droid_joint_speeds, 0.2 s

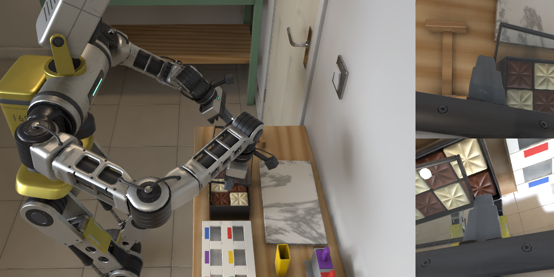R joints 83 26 -80 81 -89 102 56, 472 -112 931, -17 0 -98, 0 -100 0, 0. L joints 40 29 -45 126 -160 104 54, 467 134 932, 64 1 -76, 1 -100 -1, 0. Torso joints 384. Base. Camera 509 -880 1811, -9 73 -68, 99 12 0

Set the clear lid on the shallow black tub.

[0.05, 0.05, -0.05, -0.21, -0.05, 0.09, -0.70, 0.97, 0.36, -0.26, -0.59, -0.01, -0.15, 0.50, 0.82, 1.00, -0.012, 0.000, 0.000, 0.00]
